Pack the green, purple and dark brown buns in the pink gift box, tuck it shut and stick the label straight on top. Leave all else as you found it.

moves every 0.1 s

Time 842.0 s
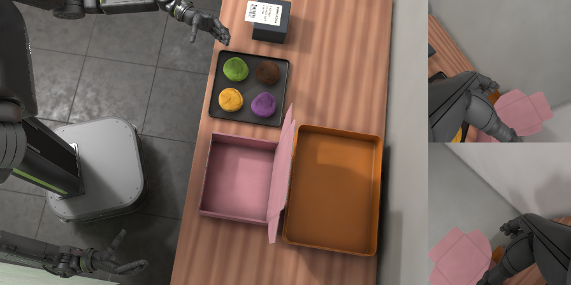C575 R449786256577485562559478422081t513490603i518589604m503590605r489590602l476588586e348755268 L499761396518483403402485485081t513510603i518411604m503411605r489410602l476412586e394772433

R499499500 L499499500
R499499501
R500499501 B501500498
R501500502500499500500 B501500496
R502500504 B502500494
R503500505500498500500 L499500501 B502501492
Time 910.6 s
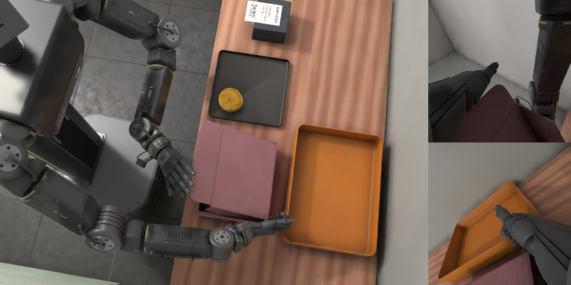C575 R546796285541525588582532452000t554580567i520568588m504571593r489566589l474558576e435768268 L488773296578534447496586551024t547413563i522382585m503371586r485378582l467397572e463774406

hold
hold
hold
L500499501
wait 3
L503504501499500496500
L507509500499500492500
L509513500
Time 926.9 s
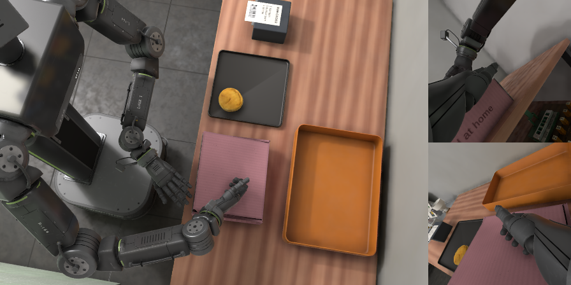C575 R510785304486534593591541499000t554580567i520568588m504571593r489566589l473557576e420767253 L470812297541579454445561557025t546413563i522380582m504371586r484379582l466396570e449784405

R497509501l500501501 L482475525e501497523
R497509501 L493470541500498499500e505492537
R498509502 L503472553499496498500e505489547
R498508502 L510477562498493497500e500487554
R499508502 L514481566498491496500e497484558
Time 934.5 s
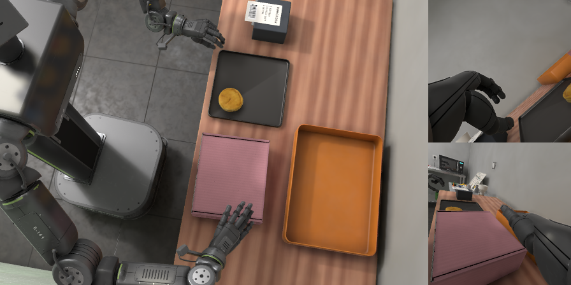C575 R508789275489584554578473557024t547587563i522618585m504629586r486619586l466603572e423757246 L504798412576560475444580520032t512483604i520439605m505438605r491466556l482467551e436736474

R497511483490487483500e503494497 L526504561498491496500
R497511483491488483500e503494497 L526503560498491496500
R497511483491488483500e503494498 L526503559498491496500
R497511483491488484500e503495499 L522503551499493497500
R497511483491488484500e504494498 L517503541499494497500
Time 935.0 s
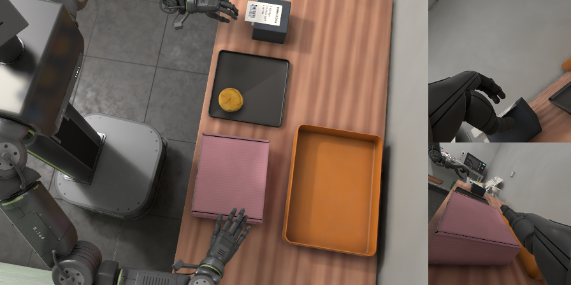C575 R507794267502591542558465574024t547587563i522618585m504629586r486619586l466603572e423755245 L516799437581555482446583512032t512483604i520439605m505438605r491466556l482467551e436733474

R498510484492489486500e504495499 L512502529
R498509486493491488500e504497500 L508501519500496499500
R498506490495494491500 L505500513500497499500
R498504494497496494500 L504500511
R498503496498497496500 L502500508
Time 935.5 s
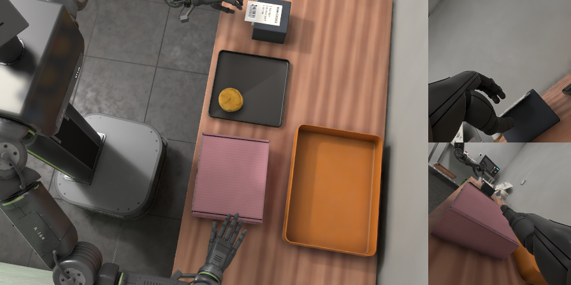C575 R507798261514593534542463583024t547587563i522618585m504629586r486619586l466603572e424754244 L520800447583553486447585509032t512483604i520439605m505438605r491466556l482467551e436734474

R498502497498497497500
R499501497
R499500498
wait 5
R499500499 L499499499
hold
hold
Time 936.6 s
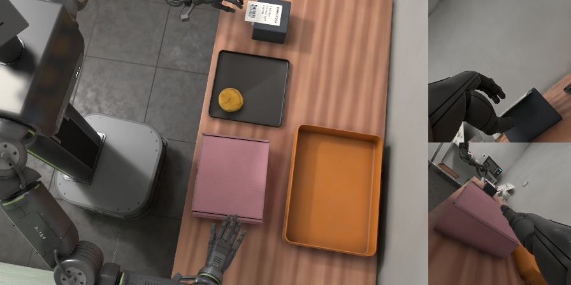C575 R507799260515593533539464585024t547587563i522618585m504629586r486619586l466603572e425754245 L520800447583553486447585509032t512483604i520439605m505438605r491466556l482467551e436734474

hold
L505500498t500496500i500503500m500503500
L511501497t500494500i500504500m500505500
L518502496i500504500
L521503495t500495500i500504500m500505500
L520502495t500496500i500504500m500505500
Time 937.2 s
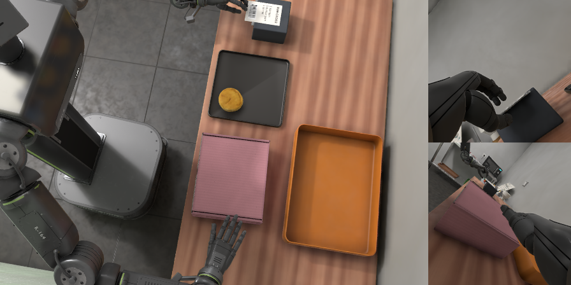C575 R507799260515593533539464585024t547587563i522618585m504629586r486619586l466603572e425754245 L525801446583553486448585509021t513477604i520444605m505444605r491466556l482467551e438737473

L516500496t500496500i500504500m500505500
L510500498t500496500i500505500m500505500
Lt500496500i500505500m500505500
L501499499t500496500i500505500m500505500
Lt500496500i500505500m500505500
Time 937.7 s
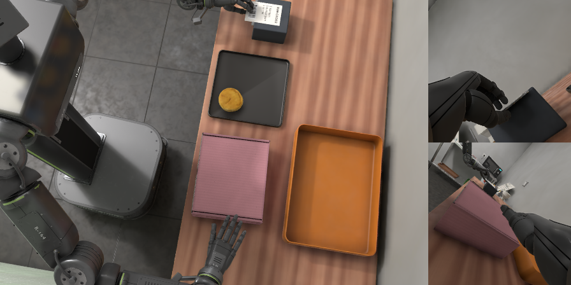C575 R507799260515593533539464585024t547587563i522618585m504629586r486619586l466603572e425754245 L530801445583553486448585509007t513471605i520451605m505452605r491466556l482467551e439740471

Lt500495500i500505500m500505500
Lt500495500i500505500m500505500
Lt500499500i500503500m500501500
L499498500t500494498i499502499m500503498r500500499l501500499
L498492500t501489496i499504498m499505497r500500497l501500498
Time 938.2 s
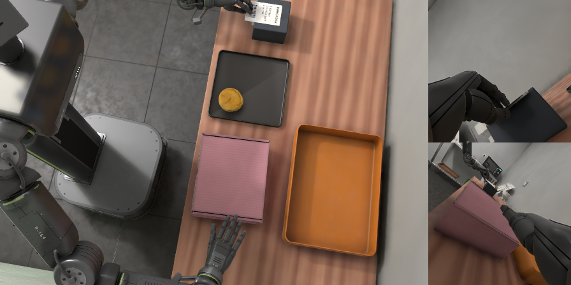C575 R507799260515593533539464585024t547587563i522618585m504629586r486619586l466603572e425754245 L530801445584553486448585509001t513469605i520455606m505455606r491466556l482467551e439740471

L497483500t501487495i499505497m499506496
L495470501t501490496l501500498
L492458501i498507498m500508497r500500498l501500498
L491449498r500500498
L492446491r500500498l500500498
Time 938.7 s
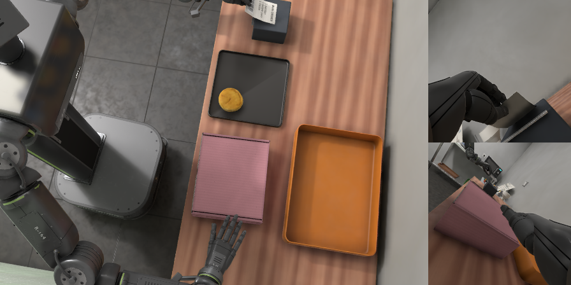C575 R507799260515593533539464585024t547587563i522618585m504629586r486619586l466603572e424754244 L528789445583553486447585509000t513465604i520456605m506457605r492466552l483467547e436729475

L492454474t501491497m499506497r500500498l500500498
L490465456r500500498l500500498
L489479442500500499500
L489489434r500499498l500499498
L490496430
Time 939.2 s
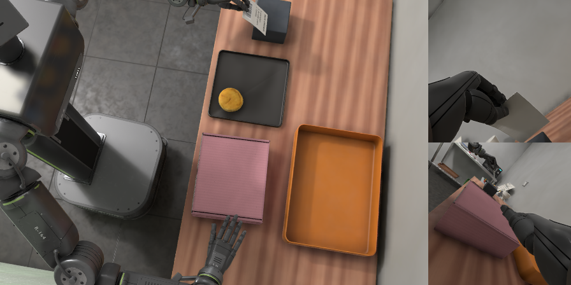C575 R507799260515593533539464585024t547587563i522618585m504629586r486619586l466603572e425754245 L525775430584553487447585509000t513465604i519456605m505457605r492466550l482467545e435724476

L490498429499500500500
L490499429e522542481
L489499430500499500500r500499499l500499499e524544477
L489498429e526546471
L489498429
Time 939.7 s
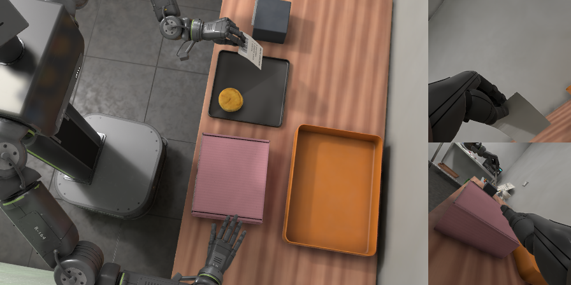C575 R507799260515593533539464585024t547587563i522618585m504629586r486619586l466603572e425754245 L521775398584553488448585507000t513465604i519456605m505457605r492465548l482465543e444741469

L490499429
L490499429500500500500e514559452
L490499429e505564445
L489499430e495566438
L489499431e488563431
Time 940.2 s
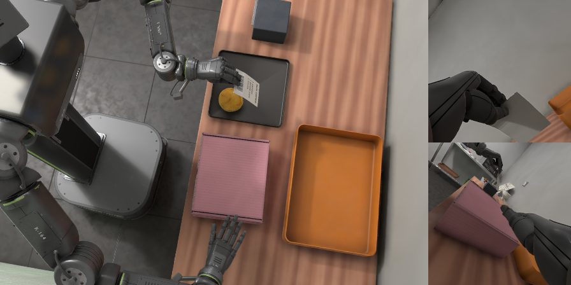C575 R507799260515593533539464585024t547587563i522618585m504629586r486619586l466603572e425754245 L518775367584553488447585508000t513465604i519456605m505457605r492465547l482465543e449766448

L489498431500499500500e482557425
L489499431e482547422
L490499430e481537420
L490499430e487525423
L490499430e493514427
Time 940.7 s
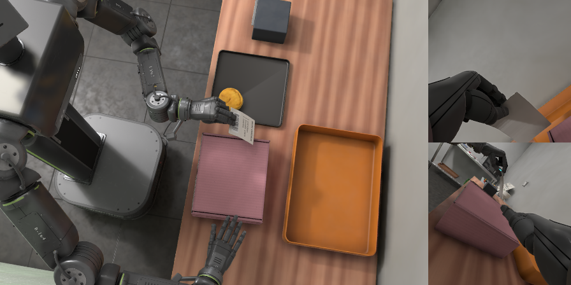C575 R507799260515593533539464585024t547587563i522618585m504629586r486619586l466603572e425754245 L514775338584553490447585507000t513465604i519456605m505457605r492465547l482465543e443786416

L490499434499500499500e499504434
L490499440e502498441
L492499453
L494499467500500500500
L496499479
